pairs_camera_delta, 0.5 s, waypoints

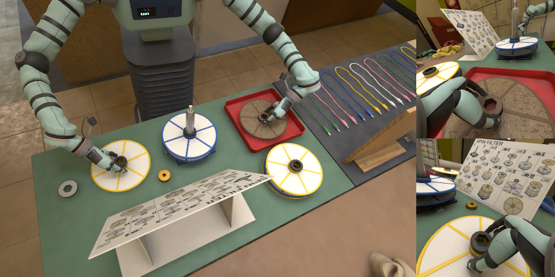R -302 83 811, 32 22 92, 61 70 -37, 40, tips 13 3 105, 12 75 105, 5 36 62. L 230 -89 957, -54 26 80, 33 -81 49, 26, tips 13 -13 104, 13 -66 105, 5 -38 53. Base. Camera 772, 9 -53 -84

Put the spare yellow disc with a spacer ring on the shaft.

R: position x=+0 y=+0 z=+0 grip=-2 thumb thumb_x=+0 thumb_y=+2 thumb_z=+0 index index_x=+0 index_y=-3 index_z=+0 middle middle_x=+0 middle_y=+0 middle_z=+0 | L: position x=-1 y=+6 z=+8 rotation rx=+0.4 ry=+0.3 rz=-0.2 grip=-15 thumb thumb_x=+2 thumb_y=-15 thumb_z=-2 index index_x=+1 index_y=+15 index_z=-3 middle middle_x=+0 middle_y=+0 middle_z=+0 | base forward=+0 left=+0 turn_left=+0.0
